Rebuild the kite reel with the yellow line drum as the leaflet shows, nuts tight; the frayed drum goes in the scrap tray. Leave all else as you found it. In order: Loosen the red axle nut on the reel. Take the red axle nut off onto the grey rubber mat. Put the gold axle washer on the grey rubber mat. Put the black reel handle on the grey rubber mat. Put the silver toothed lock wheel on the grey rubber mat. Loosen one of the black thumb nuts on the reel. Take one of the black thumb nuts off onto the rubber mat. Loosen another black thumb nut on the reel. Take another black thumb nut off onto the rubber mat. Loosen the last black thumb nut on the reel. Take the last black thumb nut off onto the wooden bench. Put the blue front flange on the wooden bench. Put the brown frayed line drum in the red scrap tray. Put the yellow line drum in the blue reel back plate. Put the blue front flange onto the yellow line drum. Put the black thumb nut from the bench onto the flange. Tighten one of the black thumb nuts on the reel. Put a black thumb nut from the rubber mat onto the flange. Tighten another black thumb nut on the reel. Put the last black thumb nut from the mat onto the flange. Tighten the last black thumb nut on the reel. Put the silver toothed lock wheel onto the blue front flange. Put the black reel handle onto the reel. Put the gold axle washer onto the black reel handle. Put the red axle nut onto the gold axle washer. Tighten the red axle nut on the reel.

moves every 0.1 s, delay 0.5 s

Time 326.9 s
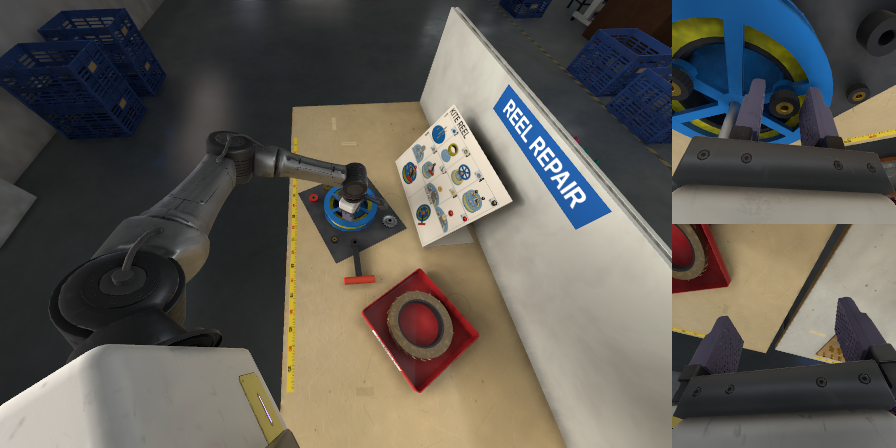C560 R599597201500600500561500421094e593559120 L514670356500600500450500413037e437597349 E552560

L500500500500535500500
L500500500500553500500
L500500500500560500500e502494502
L500500500500560500500
L500500500500560500500
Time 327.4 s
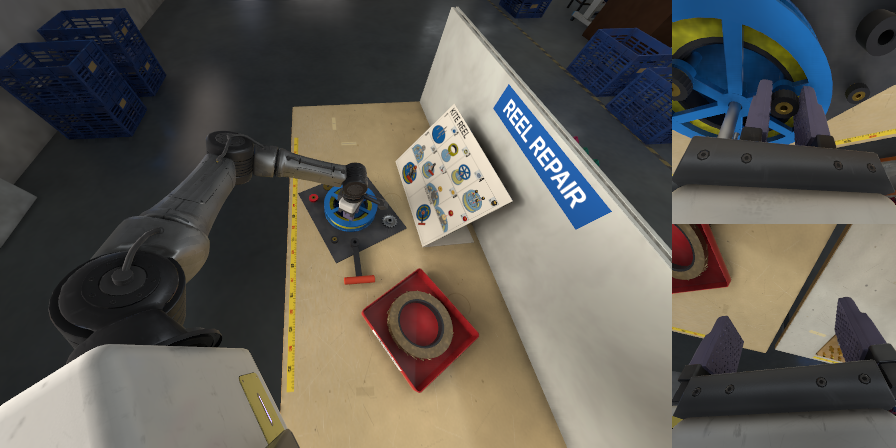C560 R599597201500600500561500421094e593559120 L514670356500600500445499416025e437596349 E552560

L500500500500561500500
L500500501500561500500e502493502
L500500500499560500500
L500500500499560500500
L500500500500560500500
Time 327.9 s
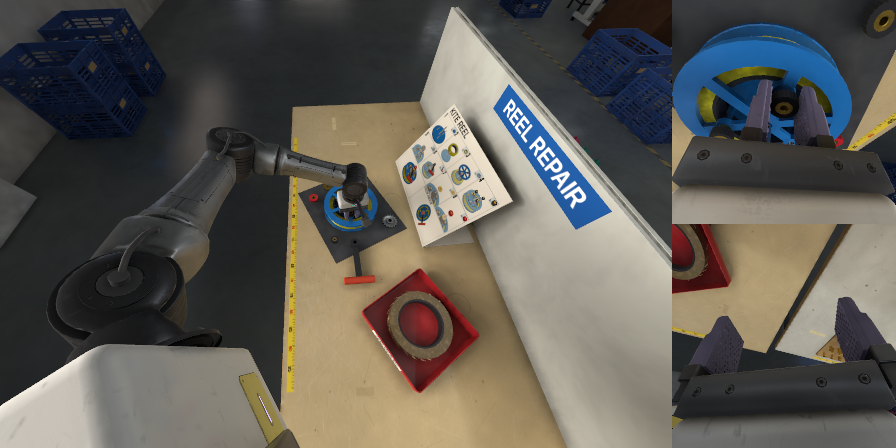C560 R599597201500600500561500421094e593559120 L514670356500600500400499503025e438594350 E552560

L500500500500560500500e501495501
L501500500500560500500
L501500500499561500500
L500500500499560500500e503493502
L500500500499560500500
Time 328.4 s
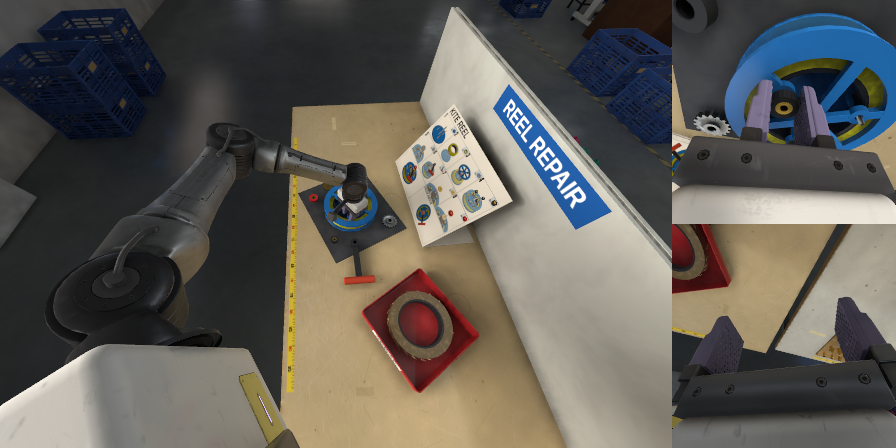C560 R599597201500600500561500421094e593559120 L514670356500600500456500590025e439592351 E552560

L500500500499560500500
L500500500499560500500
L500500500499560500500
L500500500499561500500e503495501
L500500500499561500500
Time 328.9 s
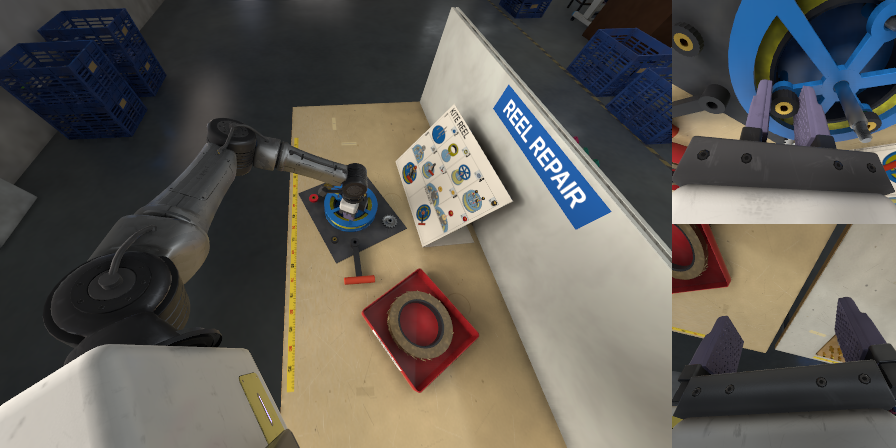C560 R599597201500600500561500421094e593559120 L514670356500600500559500581025e440589351 E552560

L500500500500560500500
L500500500500560500500
L500500500500560500500e502496501
L500500500500547500500
L500500500500524500500
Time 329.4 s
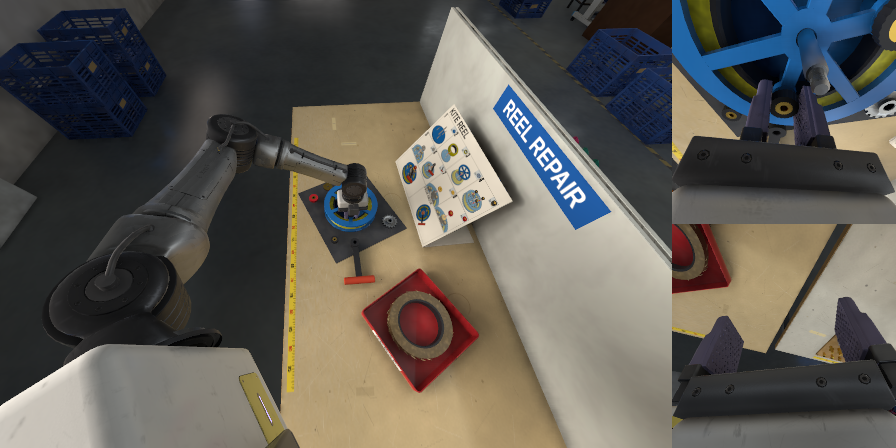C560 R599597201500600500561500421094e593559120 L514670356500600500599500485025e440588352 E552560

hold
hold
hold
L500500500500500500511
hold
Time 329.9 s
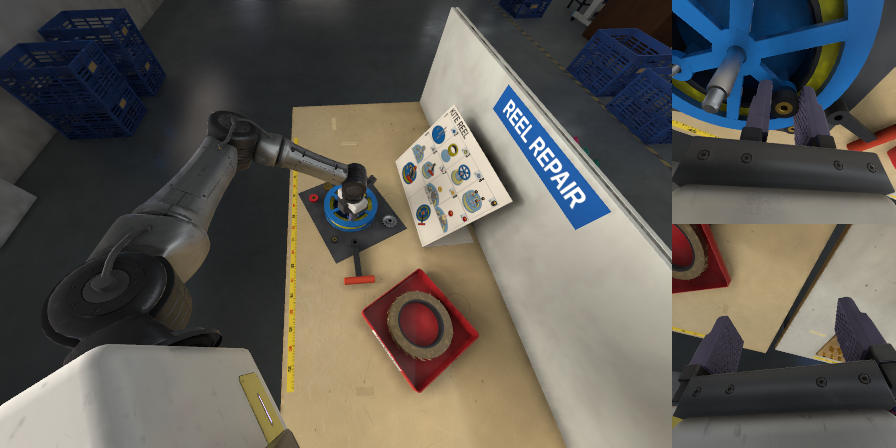C560 R599597201500600500561500421094e593559120 L514670356500600500555500416025e441587352 E552560

hold
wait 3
L500500500500487500500
L500500500500464501500
L500500500500447501500e501501500
L500500500500441500500
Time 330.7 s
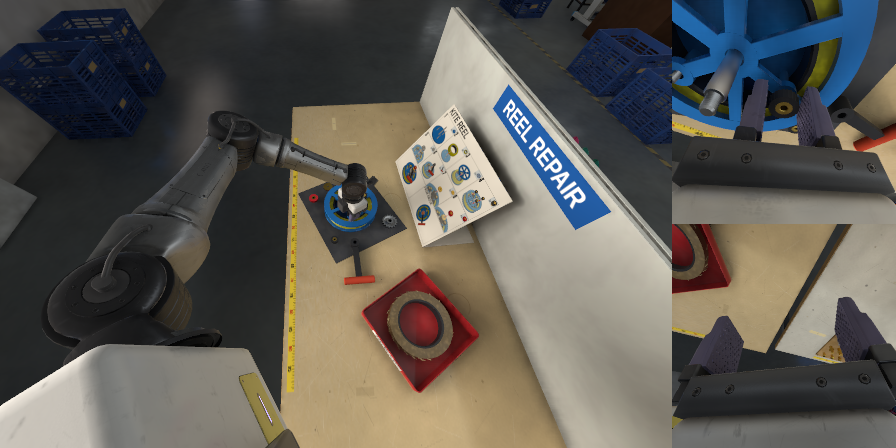C560 R599597201500600500561500421094e593559120 L514670356500600500553500415036e441587352 E552560

L500499500501440500500
L499500500500440500500
L500500500500440500500e498504499
L500501500500440500500
L501500500500439500500
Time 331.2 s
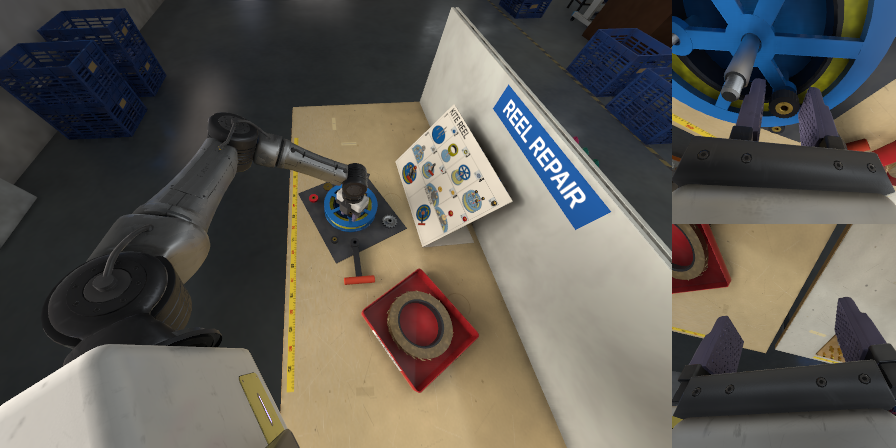C560 R599597200500600500561500421094e593559120 L514670356500600500589500455036e441587352 E552560

L500500500500440500500e501501500
L500500500500440500500
L501499500500440500500
L500500500500440500500
L500500500500440500500
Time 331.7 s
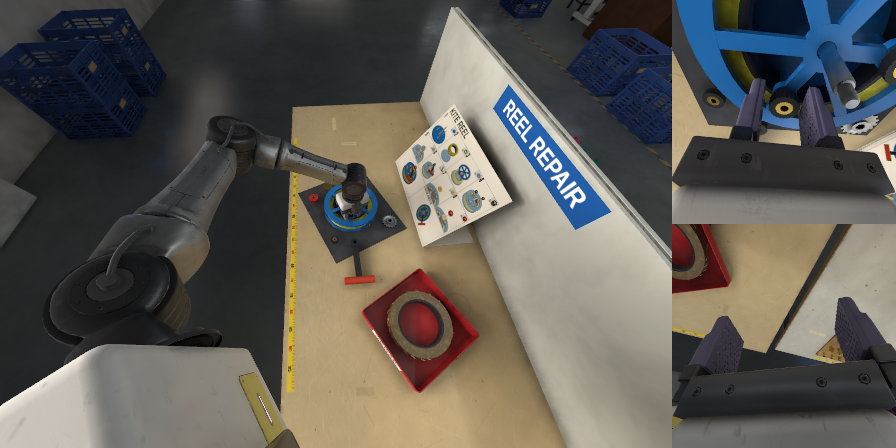C560 R599597201500600500561500421094e593559120 L514670356500600500587500549036e440589351 E552560

L499501500500440501500e499503499
L500500500500440500500
L501500500500440500500
L500500500500440500500
L500500500500439500500e499503499
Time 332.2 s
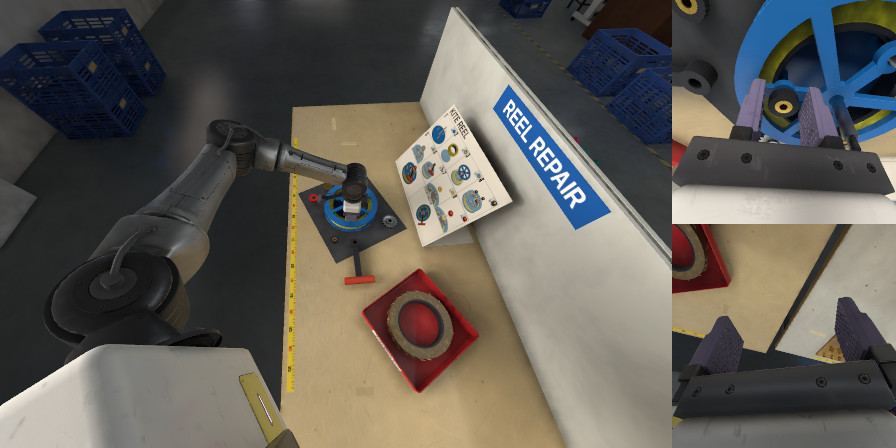C560 R599597200500600500561500421094e593559120 L514670356500600500487500599036e439592351 E552560

L500500500500440500500
L500500500500440500500
L500500500500440500500
L500500500500440500500e499504499
L500500500500440500500
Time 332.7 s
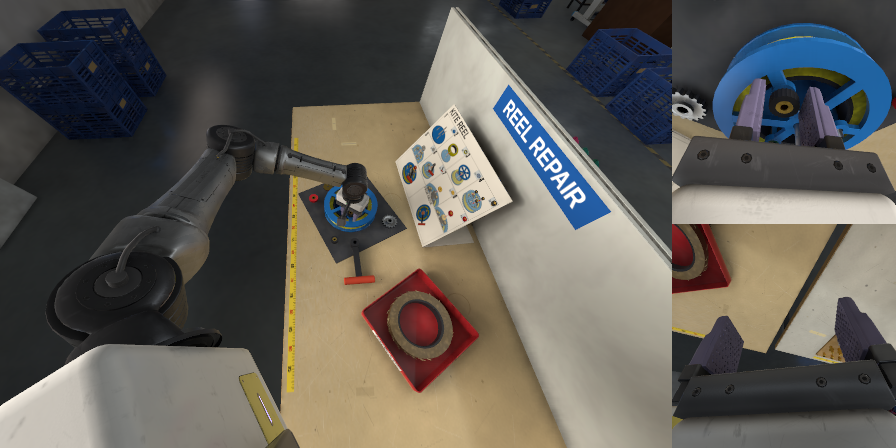C560 R599597201500600500561500421094e593559120 L514670356500600500411500545036e438594350 E552560

L500500500500453500500
L499500499500475500500
hold
L500500500
hold
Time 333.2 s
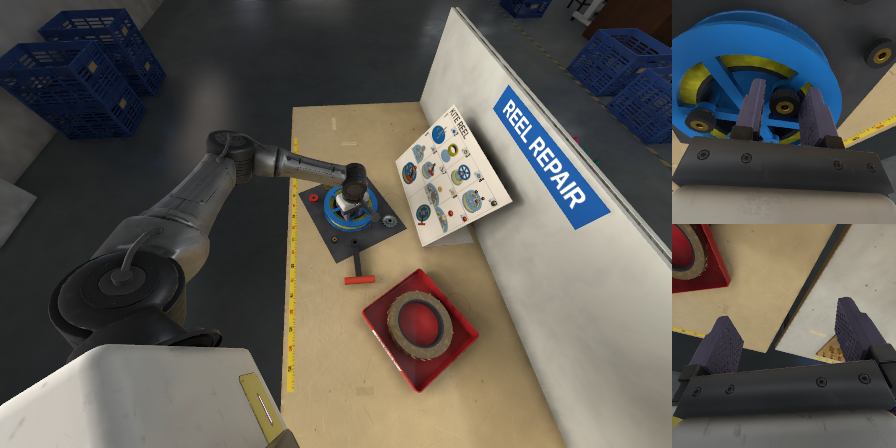C560 R599597201500600500561500421094e593559120 L514670356500600500426500433036e437597349 E552560

L501500500500501500464
hold
hold
hold
hold
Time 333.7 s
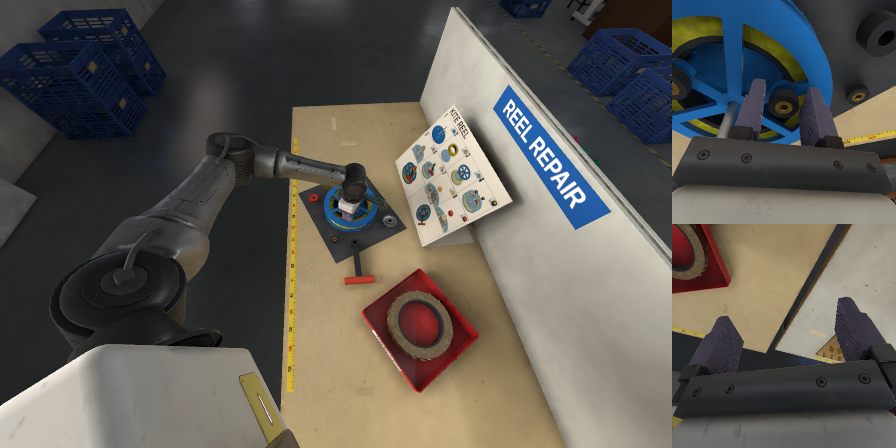C560 R599597201500600500561500421094e593559120 L514670356500600500451500413036e437597349 E552560

hold
hold
hold
L500500501500512500500
L500500501500534500500e502495502
